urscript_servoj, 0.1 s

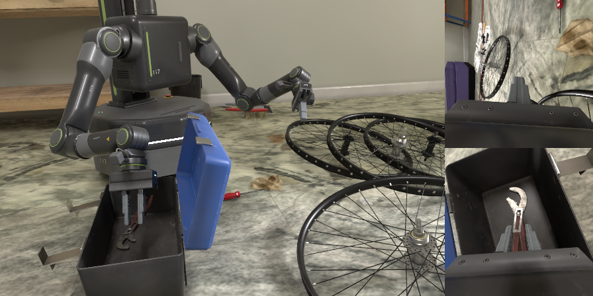R joints 4 34 102 10 -85 -117, 481 -485 110, 34 -38 -86, -82 -56 -8, 24. L joints 30 21 89 63 -80 55, 630 171 247, 41 -70 -59, -45 40 -79, 0. Torso joints 25. Camera 1094 -906 536, -58 75 -33, 80 60 -4
servoj([0.0686, 0.6020, 1.7772, 0.1810, -1.4881, -2.0416]) # right
rq_move(200) # right
servoj([0.5178, 0.3584, 1.5491, 1.0917, -1.3956, 0.9684]) # left
rq_move(255) # left
set_torso([0.025])

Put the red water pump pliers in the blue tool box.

servoj([0.0554, 0.4970, 1.6546, 0.0469, -1.3398, -2.1918]) # right
rq_move(254) # right
servoj([0.5173, 0.3585, 1.5489, 1.0927, -1.3946, 0.9675]) # left
